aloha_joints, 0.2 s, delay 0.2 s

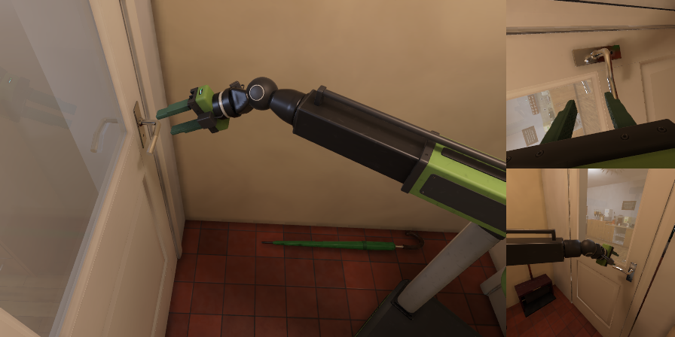R joints 75 228 38 -37 -139, 385 -896 1109, 56 -67 -48, -36 32 -88, 49. Torso joints 732. Camera 728 -291 1756, -47 -43 -77, -72 69 6
[1.312, 0.228, 0.659, -0.651, -2.418, 0.45, 0.732]

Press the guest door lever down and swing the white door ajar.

[1.312, 0.227, 0.666, -0.646, -2.423, 0.45, 0.684]
